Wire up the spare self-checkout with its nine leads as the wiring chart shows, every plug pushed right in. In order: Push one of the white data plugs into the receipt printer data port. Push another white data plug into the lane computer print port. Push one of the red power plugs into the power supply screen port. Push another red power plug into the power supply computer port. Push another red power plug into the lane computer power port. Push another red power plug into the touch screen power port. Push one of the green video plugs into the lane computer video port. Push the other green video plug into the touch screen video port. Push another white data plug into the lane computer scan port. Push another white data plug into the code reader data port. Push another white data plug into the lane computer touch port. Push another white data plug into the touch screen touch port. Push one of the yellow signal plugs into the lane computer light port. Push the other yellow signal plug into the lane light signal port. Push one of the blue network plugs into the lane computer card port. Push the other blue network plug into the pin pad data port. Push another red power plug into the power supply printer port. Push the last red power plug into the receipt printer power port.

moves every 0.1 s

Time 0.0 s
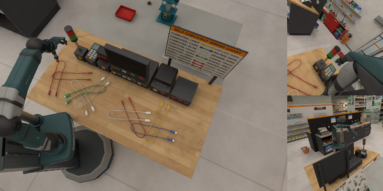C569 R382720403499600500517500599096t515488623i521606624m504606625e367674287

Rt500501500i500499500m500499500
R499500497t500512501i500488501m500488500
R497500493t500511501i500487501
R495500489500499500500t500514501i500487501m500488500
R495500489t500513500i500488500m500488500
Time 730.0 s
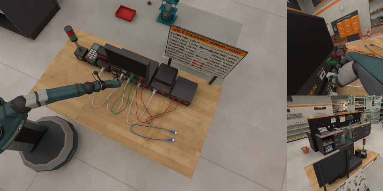C569 R464774388539549578590499456004t516533624i516559625m507545563e338730325

hold
Ri501493498
Rt501507498
hold
R500499500
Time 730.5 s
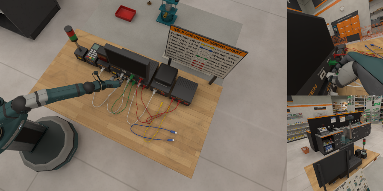C569 R464774388539548578590499456004t516533624i516560625m507545563e338730325

R501498503499500501500
R502497506499499501500
R502498506
R502500503
R501501501
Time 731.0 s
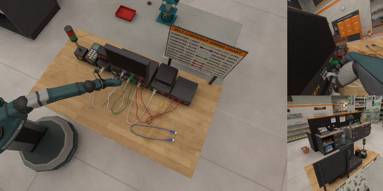C569 R465773390538550578590500457004t516533624i516560625m507545563e339733326

R501501501
R502500501
R502501500
R502502500499500500500
hold
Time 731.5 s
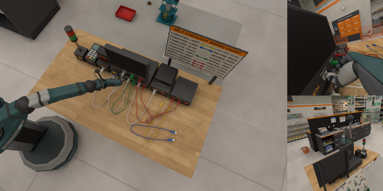C569 R466774391537550578590499457004t516533624i516560625m507545563e339735326

R501501501
R501501501
R501500500
R501499500
R500499500
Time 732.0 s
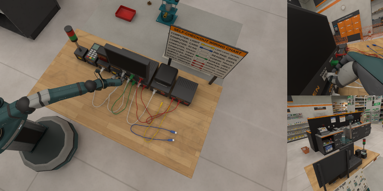C569 R466774391537550578590499457004t516533624i516560625m507545563e340737326

R499500501
R499500502
R499500502500500500500m500500501
Rt501508498i501492498
R501500501t501510497i501490497m499500500
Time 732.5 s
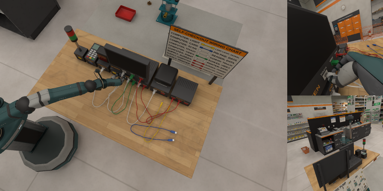C569 R466774391537550578590499457004t516533624i516560626m507545564e339736326

R501500502t501511497i502488496
Rt501513496i502487495
R500501502t502514496i503485495
Rt502515495
hold
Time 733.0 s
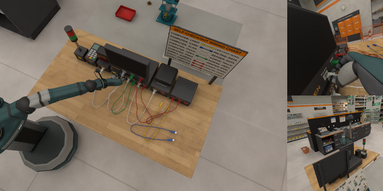C569 R466774391537550578590499457003t516534624i517560626m506545563e340737326

hold
hold
hold
R500500502
hold
hold
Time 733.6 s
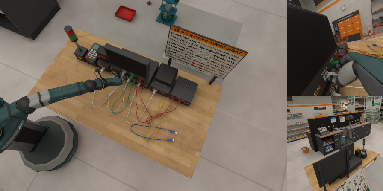C569 R466773392537550578590499457003t516534624i517560626m506545563e340737326

R500501503500500500500
hold
R500502503
Rt503514496i501484494
R500502504
